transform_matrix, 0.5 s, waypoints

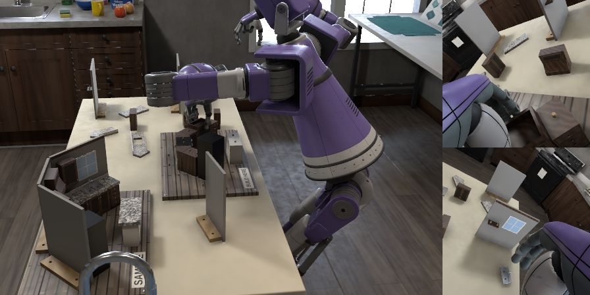R 346 -426 287, 0 0 -100, 99 17 0, 63, tips 15 7 124, 23 86 125, 6 85 125, -10 40 66. L 388 -20 90, 1 -1 -100, -96 28 -1, 41, tips 14 -17 124, 24 -73 126, 7 -74 125, -10 -43 55. Base. Camera -288 1519 831, 32 -84 -44, -93 -36 1
right matrix: -0.170 0.985 0.002 0.346 0.985 0.170 -0.001 -0.426 -0.001 0.001 -1.000 0.287; gripper: 0.063; thumb: 0.015 0.007 0.124; index: 0.023 0.086 0.125; middle: 0.006 0.085 0.125; ring: -0.010 0.040 0.066
left matrix: -0.281 -0.960 0.008 0.388 -0.960 0.281 -0.007 -0.020 0.005 -0.010 -1.000 0.090; gripper: 0.041; thumb: 0.014 -0.017 0.124; index: 0.024 -0.073 0.126; middle: 0.007 -0.074 0.125; ring: -0.010 -0.043 0.055
base: 0.000 0.000 0.000

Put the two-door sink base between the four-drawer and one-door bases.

right matrix: -0.170 0.985 0.002 0.346 0.985 0.170 -0.001 -0.426 -0.001 0.002 -1.000 0.287; gripper: 0.064; middle: 0.006 0.086 0.125; ring: -0.010 0.041 0.066
left matrix: -0.273 -0.962 0.008 0.388 -0.962 0.273 -0.007 -0.021 0.005 -0.010 -1.000 0.082; gripper: 0.027; thumb: 0.017 -0.040 0.119; index: 0.023 -0.062 0.123; middle: 0.006 -0.062 0.122; ring: -0.010 -0.043 0.056
